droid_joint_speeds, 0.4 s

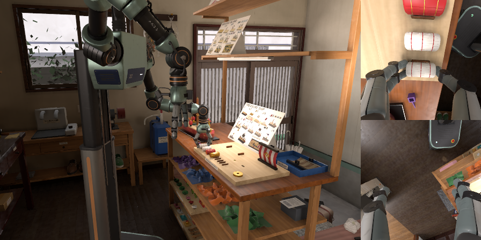R joints -28 137 122 116 -42 -58, 411 -361 362, 0 0 -100, 0 100 0, 126, tips 0 -75 146, 12 74 147, -12 74 147. L joints 0 22 85 22 -85 29, 414 380 45, 0 0 -100, -86 -51 0, 51, tips 0 34 145, 12 -34 147, -12 -34 147. Torso joints 881. Base. Camera 581 -1175 593, -19 95 -24, 98 20 -1

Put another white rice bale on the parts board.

[0.00, 0.00, 0.00, 0.00, 0.00, 0.00, 0.00, 0.000, 0.000, 0.000, 0.000, 0.000, 0.000, 0.000, 0.000, 0.000, 0.00, 0.00, -0.01, 0.00, 0.01, 0.00, 0.57, 0.000, 0.036, 0.005, 0.000, -0.030, 0.003, 0.000, -0.031, 0.003, 0.000, 0.000, 0.000, 0.000]
